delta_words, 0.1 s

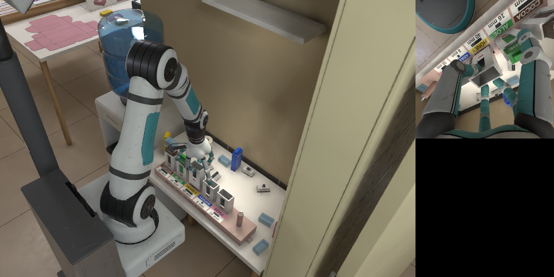R -8 1022 951, 5 100 4, 69 -6 72, 34, tips 0 -25 147, 89 -29 145, 15 21 147, -15 21 146, -90 -29 145. Base. Camera 1185, 2 68 74, 100 -3 0

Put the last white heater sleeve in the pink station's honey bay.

R down 3 away 2 tipaway 1 close 15t500511495i500500500m496491496r503492497l500499500
